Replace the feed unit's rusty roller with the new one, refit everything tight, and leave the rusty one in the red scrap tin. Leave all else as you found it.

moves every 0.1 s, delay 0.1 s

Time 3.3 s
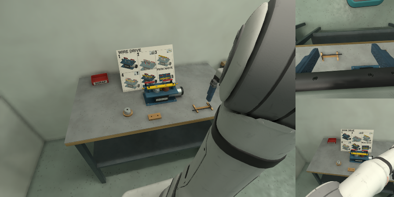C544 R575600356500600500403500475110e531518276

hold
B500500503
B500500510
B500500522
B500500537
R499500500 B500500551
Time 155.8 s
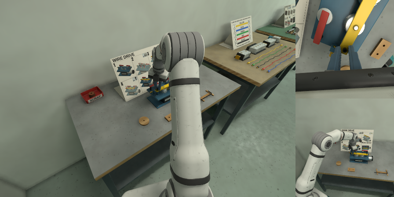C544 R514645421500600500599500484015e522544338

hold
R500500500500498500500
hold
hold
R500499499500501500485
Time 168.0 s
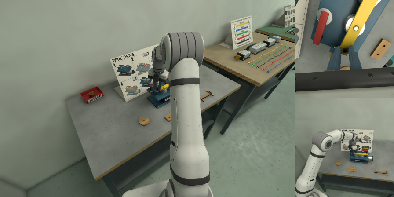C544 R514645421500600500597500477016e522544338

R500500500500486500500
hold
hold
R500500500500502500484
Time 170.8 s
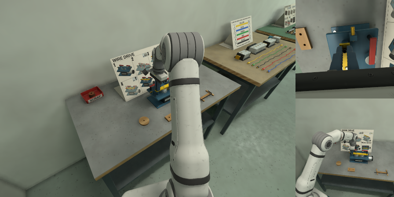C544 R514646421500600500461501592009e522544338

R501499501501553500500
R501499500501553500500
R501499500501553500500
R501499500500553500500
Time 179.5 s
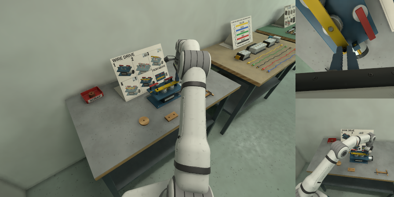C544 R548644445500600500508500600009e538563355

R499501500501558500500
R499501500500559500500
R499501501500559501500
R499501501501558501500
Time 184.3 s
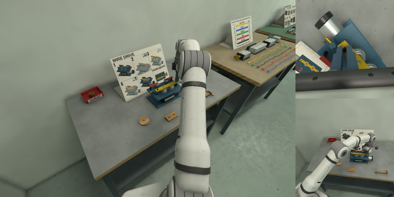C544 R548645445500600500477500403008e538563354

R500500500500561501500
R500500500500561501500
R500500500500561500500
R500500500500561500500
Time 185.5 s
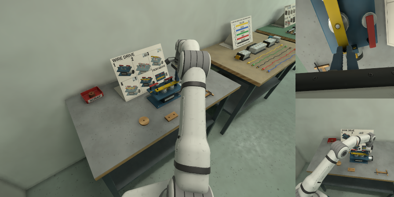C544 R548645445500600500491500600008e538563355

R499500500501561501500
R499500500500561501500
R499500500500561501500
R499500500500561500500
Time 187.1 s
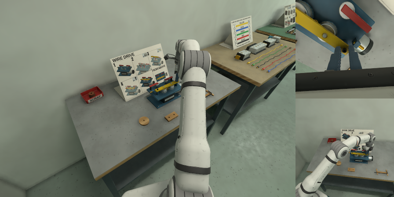C544 R548645445500600500499500600016e538563354

R500499499499439500500
R500500500500439500500
R500500500500439500500
R500500500500439500500
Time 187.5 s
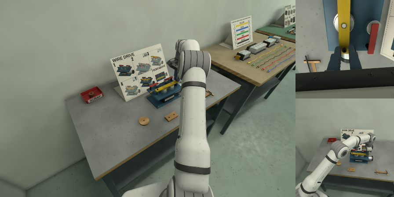C544 R548645445500600500421500561016e538563355

R500500500500439499500
R500499500500439499500
R500499500500439500500
R501500500500439500500
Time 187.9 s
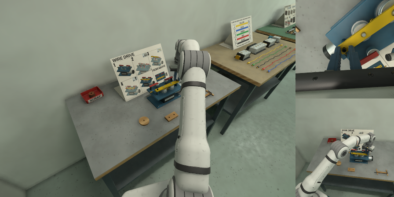C544 R548645445500600500406500465016e538563354

R501500499500439500500
R500500499500439499500
R500500500500439499500
R499500500500439500500
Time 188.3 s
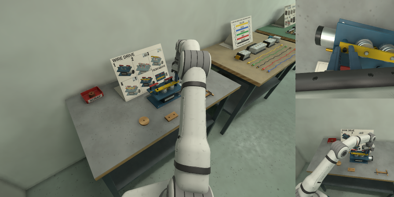C544 R548645445500600500469500405016e538563354

R500499500500439500500
R500499500500439499500
R500500500500439499500
R500500500500439500500
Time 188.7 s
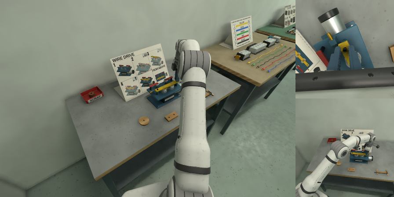C544 R548645445500600500545500411016e538563355

R501500500500439500500
R500499500500444500500
R499500499500464500500
hold
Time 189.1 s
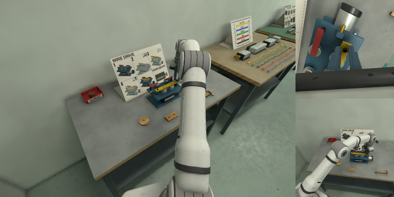C544 R548645445500600500595500467016e538563354

R501500500500498500500
hold
R500500500
R500499500500500500484
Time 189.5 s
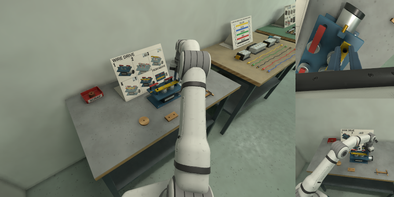C544 R548645445500600500595500468016e538563355

R500499500500501500500
R500500500500506500500
R500500499500526500500
R499500500500546500500
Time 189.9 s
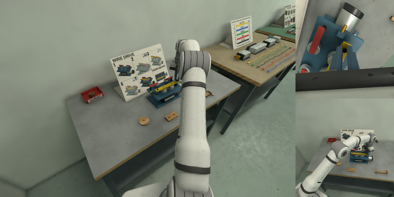C544 R548645445500600500588500453009e538563355

R499500500500557500500
R499500500501561500500
R499500500501561500500
R499500500500561501500
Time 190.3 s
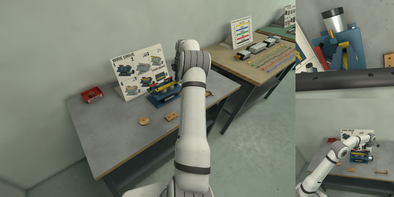C544 R548645445501600500521500402009e538563355

R499500500500561501500
R499500500500561501500
R499500500500561501500
R499500501501562500500
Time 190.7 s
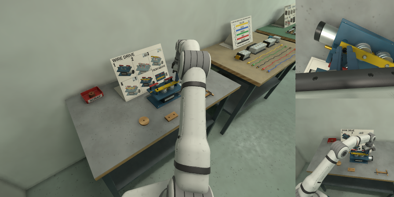C544 R548645445500600500428500430009e538563355

R499500501501562500500
R499500501501561501500
R499500501500560501500
R499500501500561501500
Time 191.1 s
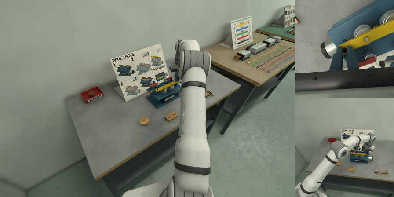C544 R548645445500600500400500501009e538563355

R500500501501561501500
R500500501501561500500
R500500501501561500500
R500500501501561501500
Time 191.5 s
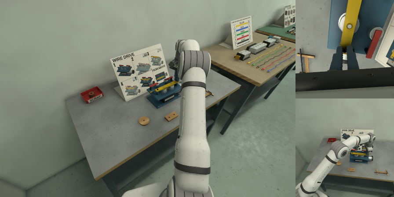C544 R548645445500600500439500579009e538563355

R500500501500561501500
R500500501500561500500
R500500500501561500500
R500500500501561500500
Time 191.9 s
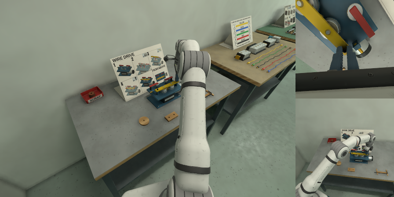C544 R548645445500600500524500597009e538563355

R500500500500561500500
R500500500500561500500
R500500500500561500500
R500500500501557501500
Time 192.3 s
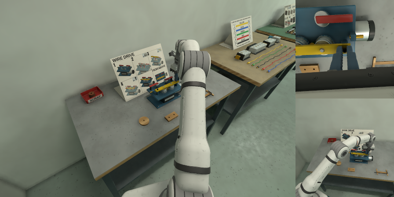C544 R548645445500600500595500532009e538563355

R500500500501536500500
R500500500500509500514
R500500499500477500507
R500500499500453500500
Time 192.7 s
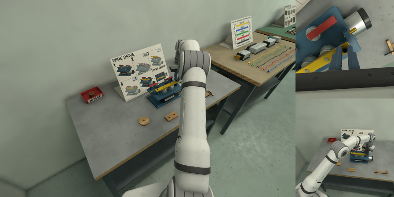C544 R548645445500600500597500525019e538563354

R500499500500441500500
R500499500500439500500
R500500500500439499500
R500500500500439499500
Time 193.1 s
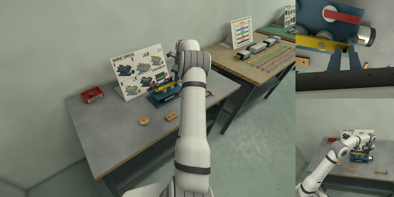C544 R548645445500600500543500591016e538563354

R500500500500439500500
R500500500499439500500
R500499499500439499500
R500500500500439499500
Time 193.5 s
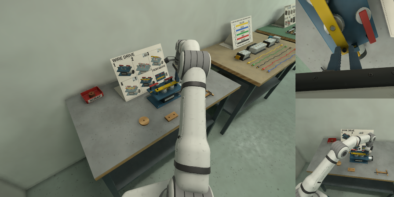C544 R548645445500600501446500584016e538563354

R500500500500439500500
R500500500499439500500
R500499499500439500500
R500499499500439500500
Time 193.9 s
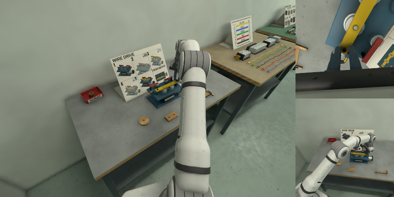C544 R548645445500600500402500521016e538563354

R501500500500439499500
R500500500500439499500
R499500500500439500500
R500499500500439500500
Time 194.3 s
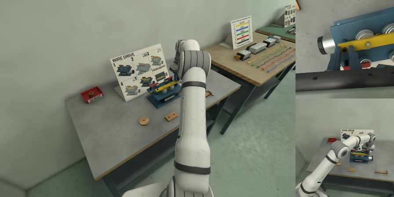C544 R548645445500600500431500428016e538563355

R501500500500439499500
R500500500500439499500
R499500499500439500500
R500500500500439500500
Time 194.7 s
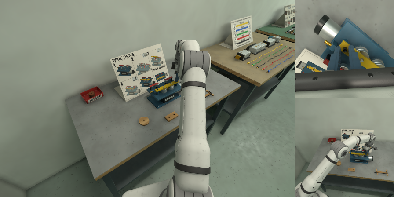C544 R548645445500600500513500401016e538563355

R501500500500439500500
R500499500500439499500
R500499500500439499500
R500499500500443500500
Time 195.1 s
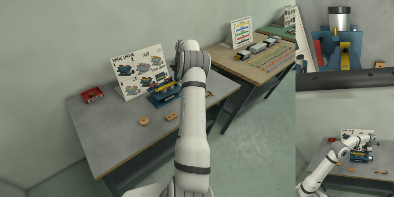C544 R548645445500600500580500439016e538563355

R500500500500464500500
R500500500500487500500
hold
hold
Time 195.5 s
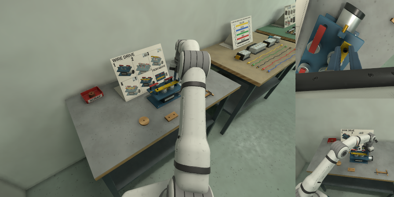C544 R548645445500600500595500468016e538563355

R501500499500501500484
R500500499500506500500
R500500500500525500500
R499500500500546500500
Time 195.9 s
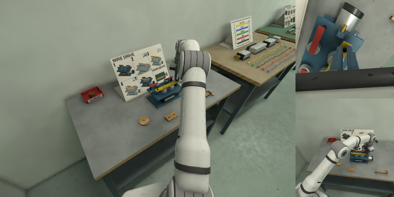C544 R548645445500600500588500453008e538563355

R499500500501558500500
R499500500501561501500
R499500500500561501500
R499500500500561501500
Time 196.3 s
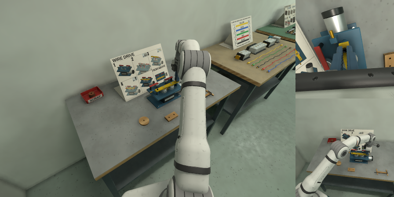C544 R548645445500600500521500402008e538563354

R499500500500561501500
R499500500500561501500
R499500500500561501500
R499500500500561500500
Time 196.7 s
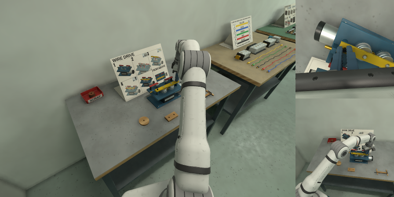C544 R548645445500600500428500430008e538563354

R499500500500561500500
R499500500500561501500
R499500500501561501500
R499500500501561501500
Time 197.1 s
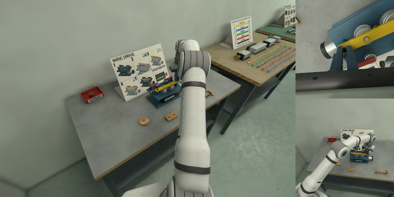C544 R548645445500600500400500502008e538563354

R500500500500561501500
R500500500500561501500
R500500500500561500500
R500500500500561500500
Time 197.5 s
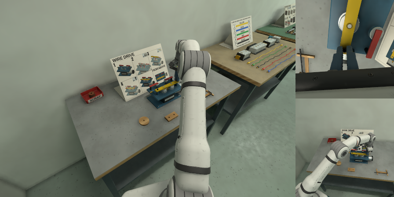C544 R548645445500600500439500579008e538563355

R500500500500561500500
R500500500501561500500
R500500500501561501500
R500500500501561501500
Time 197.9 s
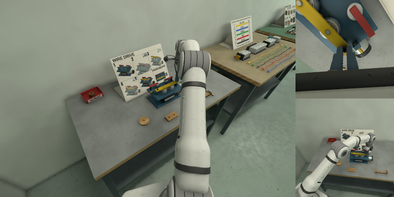C544 R548645445500600500524500597008e538563355

R500500500500561500500
R500500500500561500500
R500500500500561500500
R500500500500557500500
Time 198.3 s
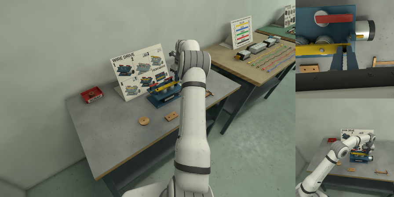C544 R548645445500600500591500541008e538563355

R500500500501535500500
R500500500501508500514
R500500500500477500508
R500500500500453500500
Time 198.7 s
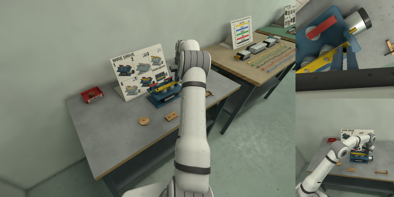C544 R548645445500600500597500526013e538563355

R500500500500442500500
R500499500500440500500
R500499500500439500500
R500500500500439499500
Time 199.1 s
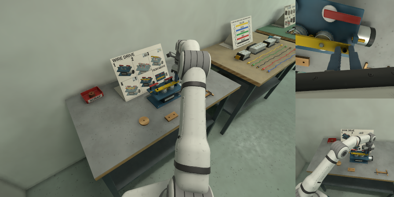C544 R548645445500600500532500595016e538563354

R500500499500439499500
R499500499500439500500
R500500500500439500500
R501499500500439500500
